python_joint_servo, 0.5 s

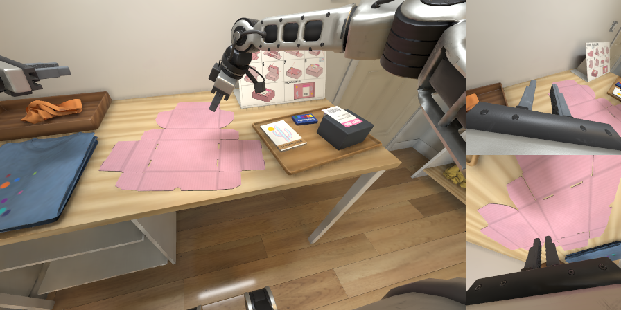R joints 106 22 -114 67 -59 54 -31, 604 -67 950, 24 40 -89, -91 40 -6, 10. L joints 97 55 -104 63 -11 28 -82, 693 324 1055, 81 -55 -23, -58 -81 -10, 29. Torso joints 355. Base. Head -13 46. Camera 119 -18 1230, 68 -15 -72, -22 -98 0
right.servo_j([1.846, 0.390, -1.985, 1.171, -1.025, 0.948, -0.548])
right.gripper.move(0.010)
left.servo_j([1.695, 0.952, -1.815, 1.093, -0.190, 0.483, -1.435])
left.gripper.move(0.029)
torso.move(0.355)
base.move(0.000, 0.000, 0.000)
head.move(-0.219, 0.798)

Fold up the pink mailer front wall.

right.servo_j([1.861, 0.384, -2.013, 1.171, -1.047, 0.970, -0.552])
left.servo_j([1.715, 0.934, -1.843, 1.091, -0.223, 0.498, -1.432])
